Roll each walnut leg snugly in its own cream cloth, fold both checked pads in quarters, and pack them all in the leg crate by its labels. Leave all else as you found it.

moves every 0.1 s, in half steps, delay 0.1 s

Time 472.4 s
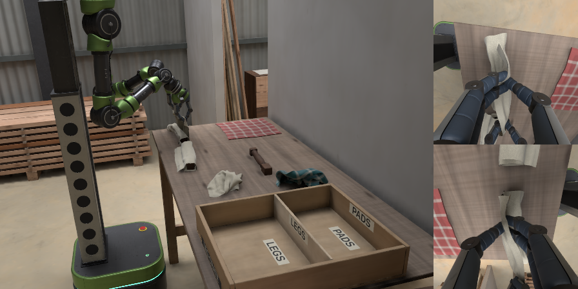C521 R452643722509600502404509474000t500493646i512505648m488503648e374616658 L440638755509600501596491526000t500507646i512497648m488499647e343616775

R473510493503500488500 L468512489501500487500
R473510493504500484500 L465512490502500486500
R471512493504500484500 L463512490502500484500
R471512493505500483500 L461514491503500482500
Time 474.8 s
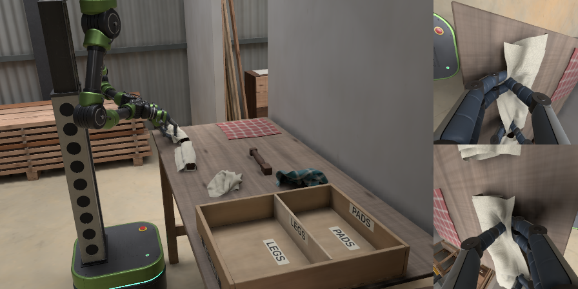C521 R438663719548587513416550477000t500493646i512505648m488503648e368608627 L422664750549587510583450524000t500506646i512497648m488499647e325607804

R504510501 L504510500
L504508501
hold
hold
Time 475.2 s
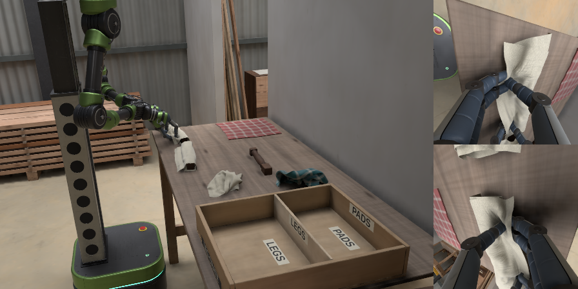C521 R438665719548587513416550477000t500493646i512505648m488503648e368608628 L423665751549587510584451524000t500506646i512497648m488499647e325607803

hold
R501500498
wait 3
Ri500492496 L498500499
R497502501t500504497i500497497m500497497 Lt500496498i500503498m500500499
R497502501499500502500t500495499i500506499m500507499 L496502499t500506499i500493498m500490499
R497502501t500488500i500512499m500514499 L496502499499500502500t500512500i500486499m500484500
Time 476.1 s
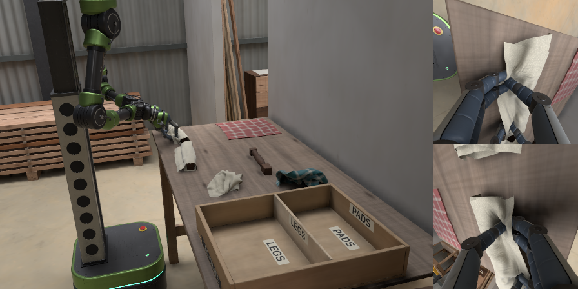C521 R439665719548587513416550477000t500493646i512505648m488503648e368608628 L423666751549587510583451524000t500507646i512496648m488499647e325607803

R496502499500500504500t500487500i500513499m500515499 L494502498t500513500i500485499m500485500
R494502500i500509500m500510500 L494502498499500504500t500508500i500490500
R492504499499500504500t500497500 L493504497499500504500t500503500i500496500
R490504498499500504500t500499500 L491504496498500506500
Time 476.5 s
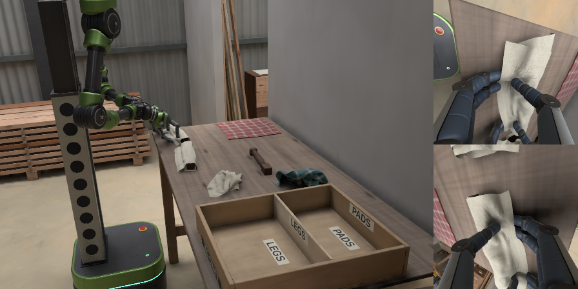C521 R438666719547588513415548477018t500482645i512517646m488517646e368608628 L422666750548587510584452524018t500518645i512483646m488484646e325607803

R490502498498500506500 L491502496498500506500
R488502497499500508500 L488502497499500508500i500498501
R488502497496500516500 L488500497496500516500i500497501
R486502497494500521500 L486500497495502524500
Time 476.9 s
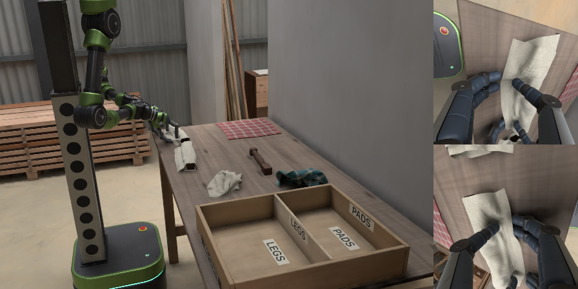C521 R436666719544589512414546477020t500481645i512518647m488518646e368608628 L421666750545589509586455525019t500519645i512484646m488483646e325607804

R484500496493500527500 L486498497493502529500i500496501m500498501
R482498497493500529500 L486498497492502531500
R480498496493500527500 L486496497491502529500i500496501m500499500
R478498496493500527500 L486494497491500527500i500497501
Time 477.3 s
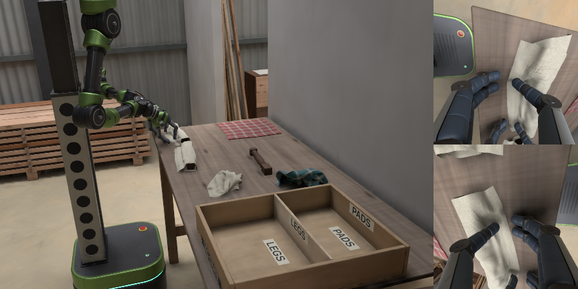C521 R434667718531595508409532475020t500481645i512517646m488517646e366609630 L418667749531595505592469526020t500519645i512483646m488482647e323607800

R477496493493500523500 L486490497493500523500
R475492492494500521500 L486486498494500519500i500501500
R475484492495500517500 L487480499496502516500
R476478495496500516500 L487476499497502514500
